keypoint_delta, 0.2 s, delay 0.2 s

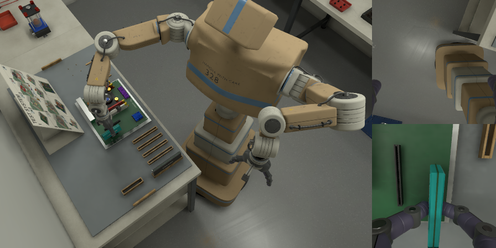R -364 1304 652, 2 100 -3, 60 -3 -80, 7, tips 0 -11 145, 0 12 146. L 221 1028 353, 0 100 0, -83 0 55, 126, tips 0 75 146, 0 -74 147. Base. Camera 1388, 0 88 47, 100 0 0

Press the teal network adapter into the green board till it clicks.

R501499501505499495497500507t500523488i500465478 L500500500 B500500500
